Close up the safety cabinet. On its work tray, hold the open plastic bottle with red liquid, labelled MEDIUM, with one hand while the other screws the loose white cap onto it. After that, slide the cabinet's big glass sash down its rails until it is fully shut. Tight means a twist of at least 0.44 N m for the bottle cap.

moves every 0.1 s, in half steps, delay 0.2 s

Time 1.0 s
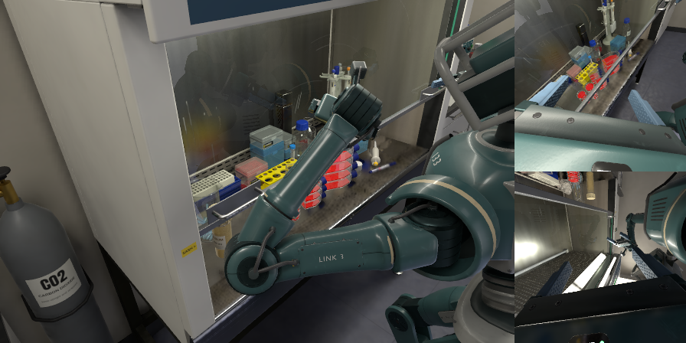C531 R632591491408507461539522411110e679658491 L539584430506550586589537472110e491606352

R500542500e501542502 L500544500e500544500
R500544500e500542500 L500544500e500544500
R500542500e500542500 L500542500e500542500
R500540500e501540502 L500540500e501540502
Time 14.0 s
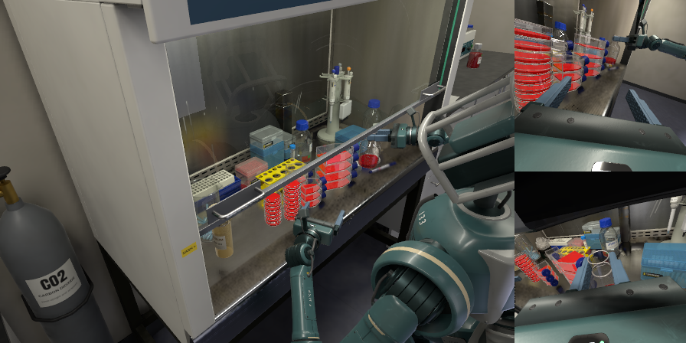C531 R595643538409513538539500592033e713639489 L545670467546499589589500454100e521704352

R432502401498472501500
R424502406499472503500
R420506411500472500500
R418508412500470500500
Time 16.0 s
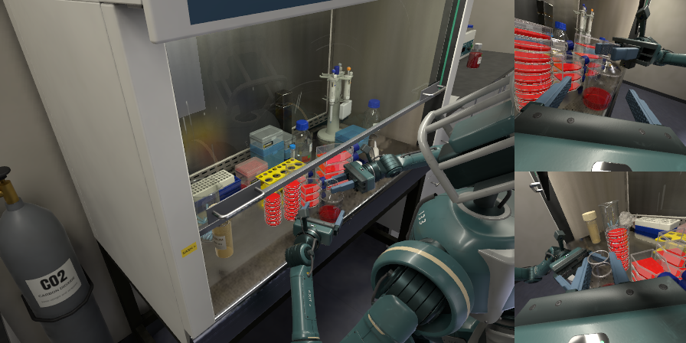C531 R547654476405513471470500595033e670652516 L545670467546499589589500454100e521704351

L519506533497500502500
R500500500500498500500 L527508545493500504500
L531510551493500504500
L532512548492500503482
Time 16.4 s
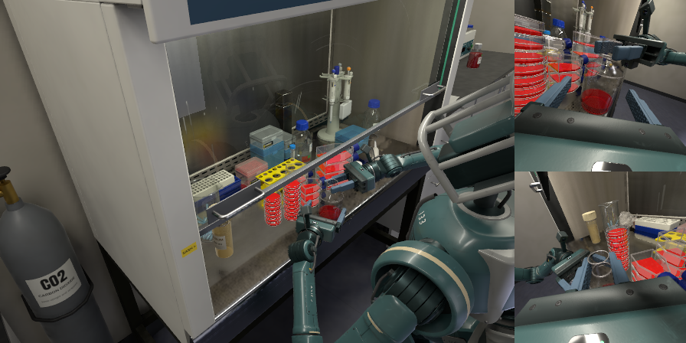C531 R547654475405513470470500595033e669652516 L548672474546501589589500454100e520704358

L524510537
L514506522497500502500
L507502510
hold
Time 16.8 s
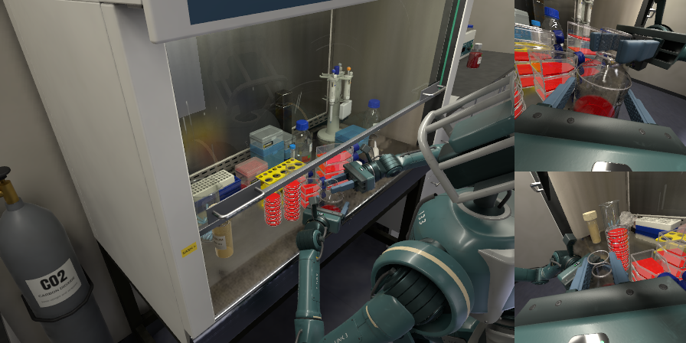C531 R547654476406513470469500595033e669651517 L553674481546505589589500454083e521705366

hold
R500500500500500500526 L500500500500500500460
L500500500500500500460
L500500500500500500460
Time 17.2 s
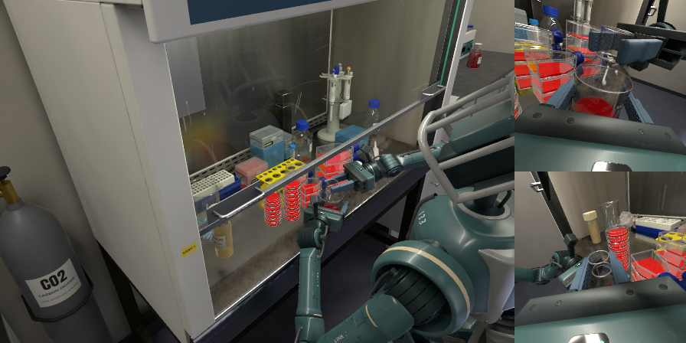C531 R547654476406513470469500595037e670651517 L554674482546506589589500454080e522705368

L500500500500500500490
L500500500500500500490
L500500500500500500490
L500500500500500500490
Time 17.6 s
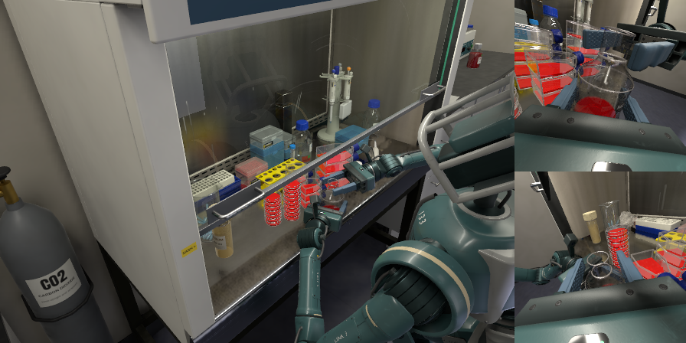C531 R547654476406513470469500595059e670651517 L554674482546506589589500454072e522705368

hold
hold
hold
hold
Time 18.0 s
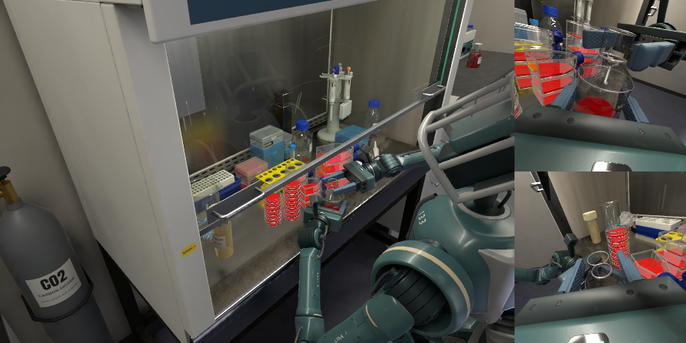C531 R547654476406513470469500595059e670651517 L554674482546506589589500454071e522705368

R511498502
R524498508500502500500
R542500516501504497500
R552504521503504493500
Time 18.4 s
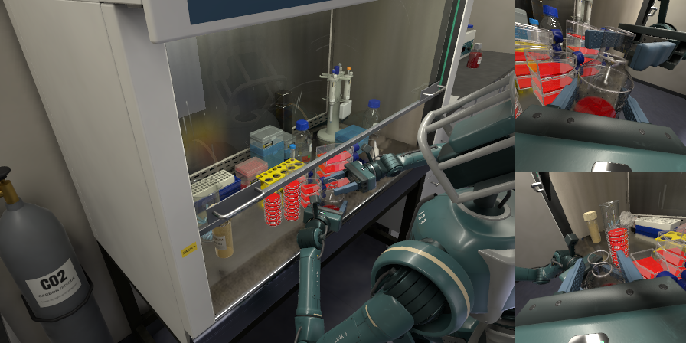C531 R549654476405513470470500595059e673650516 L554674482546506589589500454071e522705368

R557506529504506488500e566436476 Le501500502
R558510541507512481500e566452469
R558518560511520466500e560474468
R559528576514526455500
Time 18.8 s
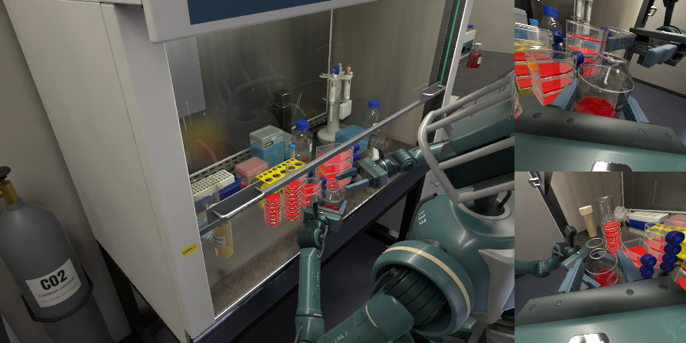C531 R561655483405522476476499597059e686640511 L554674482546506589589500454071e522705368

R567528590511528459500
R573526600507524471500
R576522601502518482500 L500500500
R574520602499514491500
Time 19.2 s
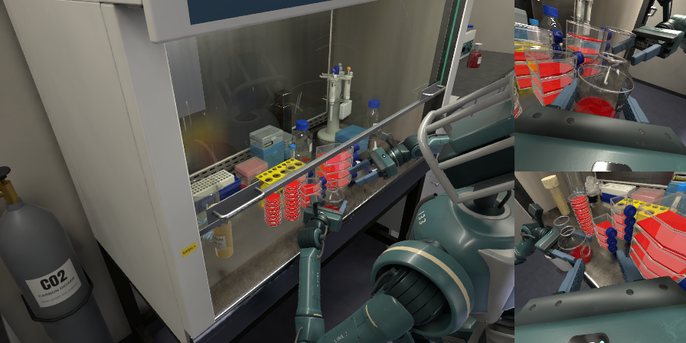C531 R573661498412546494492496600059e695639506 L554674482546506589589500454071e522705368

R565518606497512492500
R552520612496510491500
R537522615497508488500
R527520614498508487500
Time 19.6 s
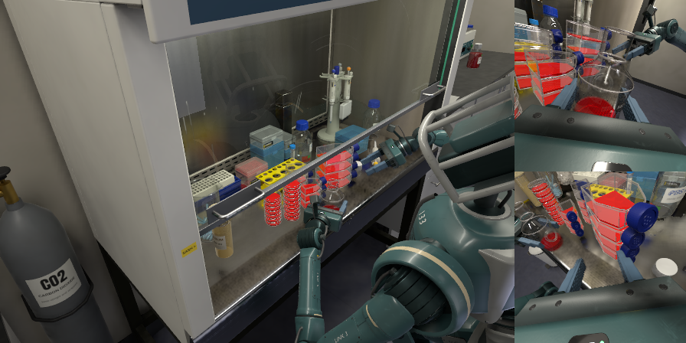C531 R589665523416554503502498600059e706642497 L554674482546506589589500454071e522705368

R518516603498506487500
R511516586498506489500
R506512561499504491500
R503506537
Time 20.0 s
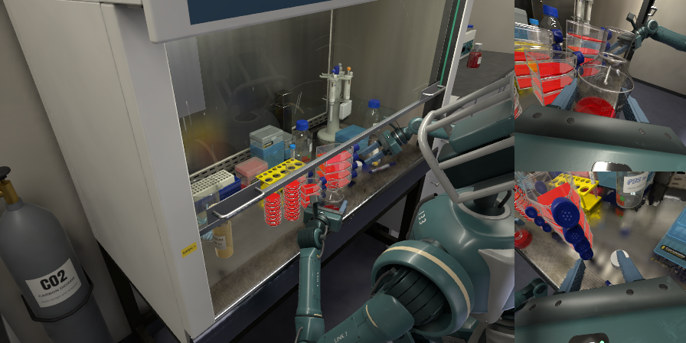C531 R593669543421561505506500600059e701641501 L554674482546506589589500454071e522705368

R501502516501502497500
hold
hold
hold
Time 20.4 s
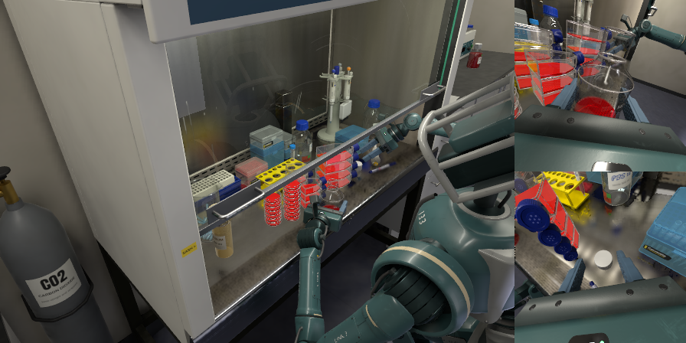C531 R594670550423563506507500600059e697641504 L554674482546506589589500454071e522705368

R496506501
R491514501500498500500e492492505 Le499500498
R485528503499494498500
R479538504499494498500
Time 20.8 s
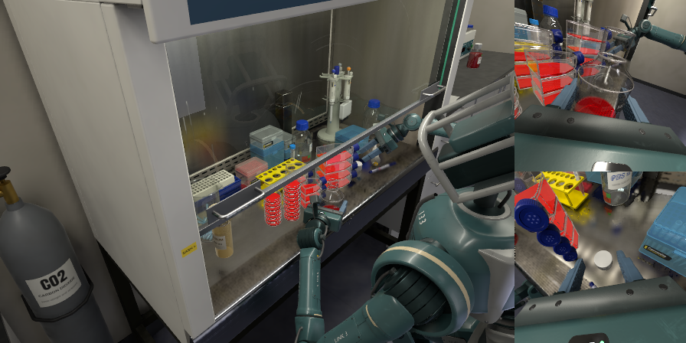C531 R593672550423564505507500600059e697640505 L554674482546506589589500454071e522705368

R475548502499494498500
R477544501501496497500
R483534499
R490520499
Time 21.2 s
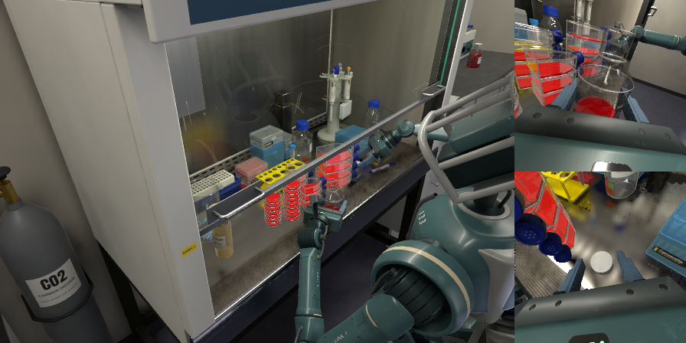C531 R588680551424565502502501600059e692640508 L554674482546506589589500454071e522705368

R496510501
hold
hold
R500498500500498500460
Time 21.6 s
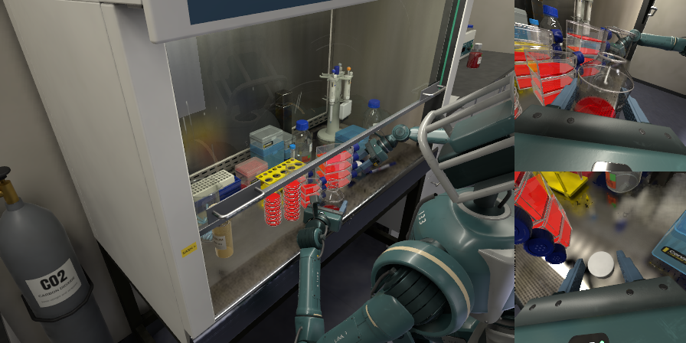C531 R587683551424565502502500600059e690641509 L554674482546506589589500454071e522705368

R500498500500498500460
R500500500500500500460
R500500500500500500460
R500500500500500500460
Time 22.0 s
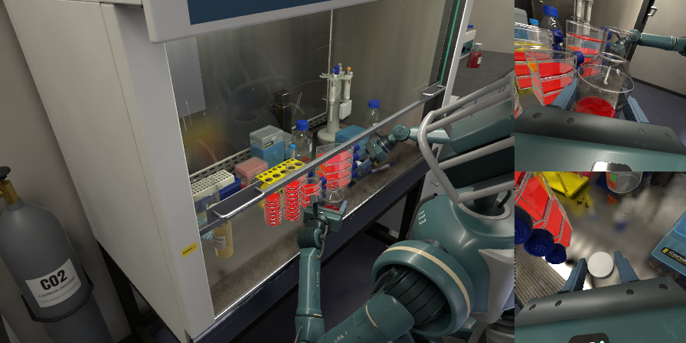C531 R587683551424565501502500600046e690641509 L554674482546506589589500454071e522705368

hold
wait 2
R502490496
R503478491500498500500
R507464474500494500500
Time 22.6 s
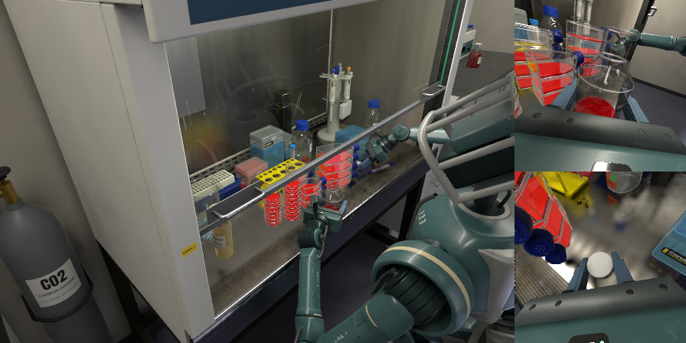C531 R587682551424565501502500600040e691641508 L554674482546506589589500454071e522705368

R511458452500490500500
R517456424500484500500
R518458404500480500500
R511460392498478501500
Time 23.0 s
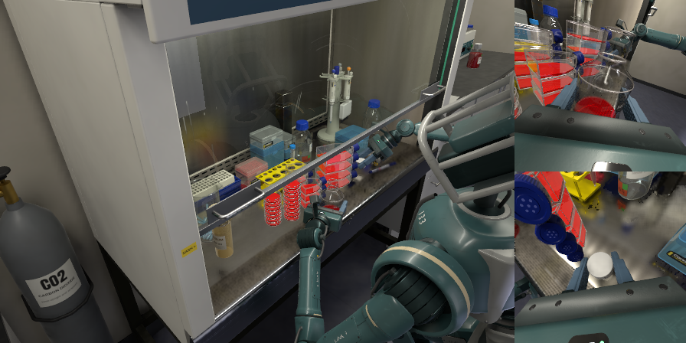C531 R589674541424565496495500600040e696640505 L554674482546506589589500454071e522705368

R501464389498478501500
R488466391498478501500
R479464392500480500500
R469466394500480500500
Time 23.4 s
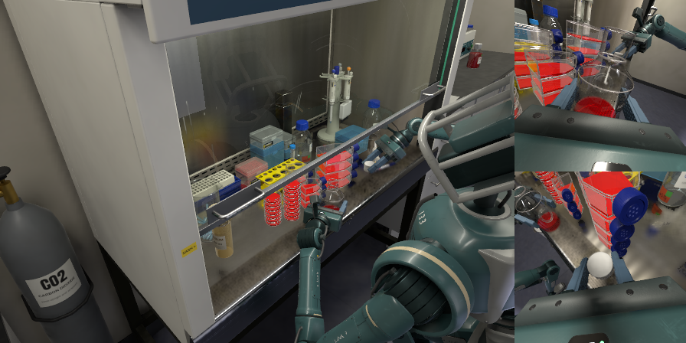C531 R590666518425565485479500598040e701641501 L554674482546506589589500454071e522705368

R462466395498480501500
R455468398498482501500e462472525
R453468399500484500500
R451466403500486500500
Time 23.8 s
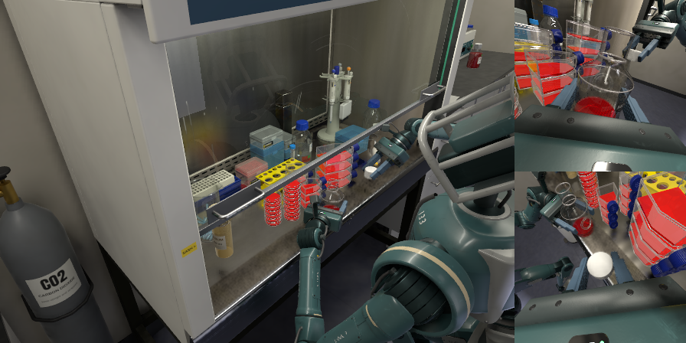C531 R582659495428565474466500594040e695637505 L554674482546506589589500454071e522705368

R447466405498488501500
R445466409
R444464419500504500500e424440519
R453468450500518500500
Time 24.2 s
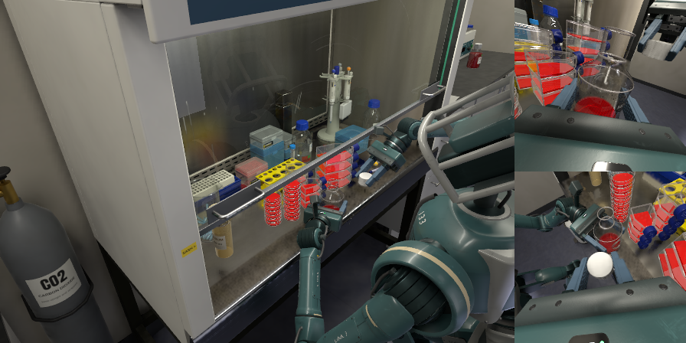C531 R571652475431565469459500591040e681629512 L554674482546506589589500454071e522705368

R463474484500532500500
R476480514499542503500
R482484531499548503500
R481488536497548507500
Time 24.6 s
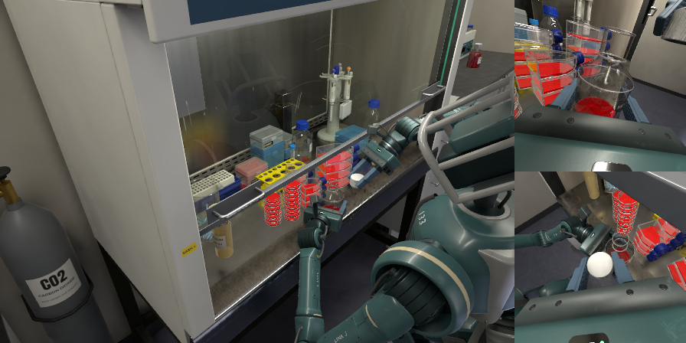C531 R563646470426565484478499598040e671617512 L554674482546506589589500454071e522705368

R476492533499546513500
R468498521502536521500e472476497
R463502510503524527500e466490503
R468502502502514525500
